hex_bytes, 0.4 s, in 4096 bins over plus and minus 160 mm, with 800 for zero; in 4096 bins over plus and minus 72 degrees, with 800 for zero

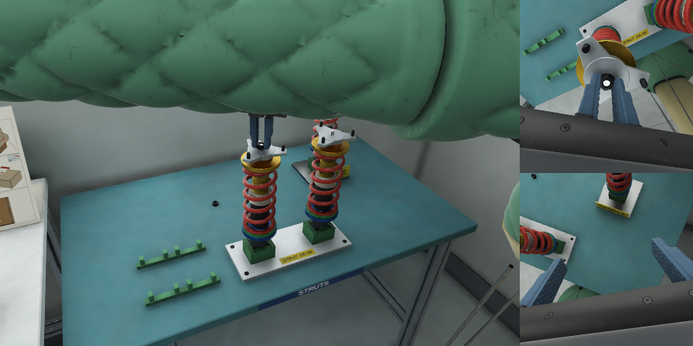R 397 360 941, -41 87 27, 56 0 83, 110. L 10 397 718, 1 100 -1, 96 -1 -27, 16. Camera 744, 1 55 83, 100 -2 0

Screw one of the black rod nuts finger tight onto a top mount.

8017FE8018008008000007FE8018028007FFCF9FFF
